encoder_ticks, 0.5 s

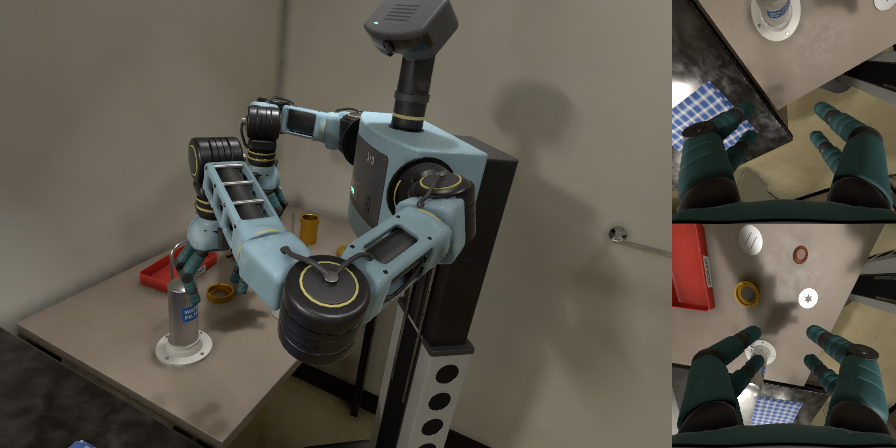R joints 87 52 -79 138 95 -97 -69, 313 -134 249, 0 1 -100, -91 41 0, 47, tips 19 -32 131, 19 31 131, -19 31 131, -19 -31 131. L joints 74 43 -66 118 -95 107 -90, 402 136 247, -1 1 -100, -95 -31 0, 62, tips 19 39 131, 19 -39 131, -19 -39 131, -19 39 131. Torso joints 806. Base. Camera 392 790 664, -25 -88 -40, -97 22 12
3034,2634,1152,3615,3127,944,1258,47,19,-32,131,19,31,131,-19,31,131,-19,-31,131,2887,2538,1293,3392,971,3263,1026,62,19,39,131,19,-39,131,-19,-39,131,-19,39,131,806,0,0,2048

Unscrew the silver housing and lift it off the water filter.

3027,2653,1149,3624,3120,947,1227,47,19,-32,131,19,31,132,-19,31,132,-19,-31,132,2986,2310,1179,3153,958,3196,769,62,19,39,131,19,-39,131,-19,-39,131,-19,39,131,807,0,0,2048
